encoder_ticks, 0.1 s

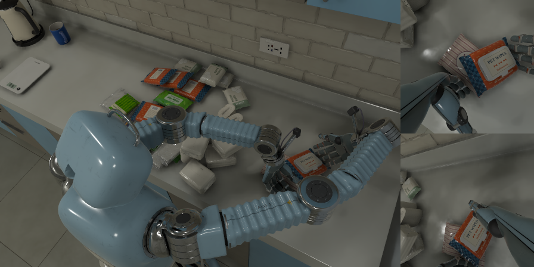R joints 71 65 -65 37 125 -98 21, 523 -349 124, -64 71 -28, 50 12 -86, 54, tips 57 140 61, 29 204 87, 5 218 92, -20 206 88, -44 176 77. L joints 90 -6 -67 60 82 -73 154, 405 -348 70, -23 -89 -39, -15 -36 92, 100, tips 16 -31 126, 25 -147 127, 6 -147 128, -11 -148 122, -28 -151 106. Torso joints 425. Camera -71 -398 1048, 44 37 -82, 50 -86 -11
2858,2790,1305,2465,3466,930,2292,54,57,140,61,29,204,87,5,218,92,-20,206,88,-44,176,77,3070,1981,1280,2727,2985,1215,3804,100,16,-31,126,25,-147,127,6,-147,128,-11,-148,122,-28,-151,106,425

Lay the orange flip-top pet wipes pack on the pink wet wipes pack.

2859,2785,1304,2455,3467,924,2289,55,57,141,61,29,205,87,5,218,92,-21,205,90,-45,176,77,3066,1983,1279,2729,2982,1221,3800,103,16,-31,126,25,-148,127,7,-152,127,-11,-148,122,-28,-151,106,425
